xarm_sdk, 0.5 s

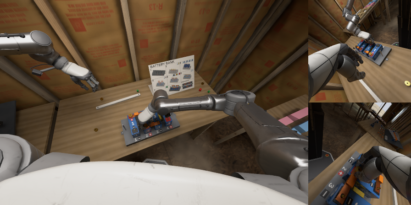R 381 83 126, 0 -2 -100, -54 84 -1, 13, tips 16 36 133, 27 66 135, 5 66 135, -11 45 61. L 485 401 333, 0 -1 -100, -3 100 -1, 28, tips 15 -29 134, 26 -73 136, 7 -72 135, -11 -43 71. Base. Head 5 55. Camera 128 9 762, 57 5 -82, 9 -100 0
right.set_servo_cartesian([381.5, 82.7, 125.6, -179.3, -0.5, -147.1])
right.set_gripper_position(111)
right.move_thumb(16.3, 36.2, 133.2)
right.move_index(27.4, 66.3, 135.3)
right.move_middle(5.2, 65.6, 134.6)
right.move_ring(-11.0, 45.3, 61.2)
left.set_servo_cartesian([484.7, 401.1, 332.7, -179.5, -0.2, -178.5])
left.set_gripper_position(227)
left.move_thumb(15.0, -28.8, 134.0)
left.move_index(26.0, -73.1, 135.5)
left.move_middle(6.9, -72.4, 135.0)
left.move_ring(-10.8, -43.4, 71.0)
base.move(0.0, 0.0, 0.0)
head.move(5.3, 55.1)

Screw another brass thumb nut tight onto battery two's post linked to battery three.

right.set_servo_cartesian([380.1, 84.4, 125.6, -180.0, 0.4, -211.1])
right.set_gripper_position(0)
right.move_thumb(15.5, 62.9, 122.4)
right.move_index(22.5, 50.4, 129.1)
right.move_middle(6.5, 53.3, 129.1)
right.move_ring(-11.0, 45.8, 60.1)
left.set_servo_cartesian([484.5, 401.3, 332.8, -179.6, -0.2, -178.5])
left.move_thumb(14.9, -29.0, 134.0)
left.move_index(26.0, -73.0, 135.5)
left.move_middle(7.2, -73.0, 135.2)
left.move_ring(-10.8, -43.6, 70.7)
base.move(0.1, 0.0, 0.0)
head.move(5.4, 55.1)
